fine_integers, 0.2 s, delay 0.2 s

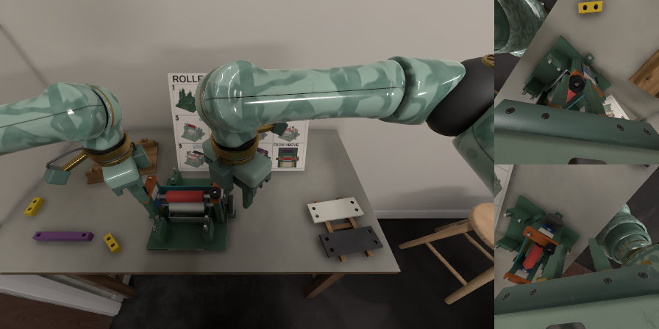R 391 18 191, 0 0 -100, -66 -75 0, 41. L 422 234 153, 0 0 -100, 86 50 0, 25. Base. Head 0 49. Camera 167 0 536, 66 0 -75, 0 -100 0
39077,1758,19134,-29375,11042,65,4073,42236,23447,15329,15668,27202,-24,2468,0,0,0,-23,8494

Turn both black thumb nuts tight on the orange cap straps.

40301,3744,20020,-31326,-60,31,4273,42249,23480,15191,15605,27244,-30,85,-1,-3,2,-30,8495
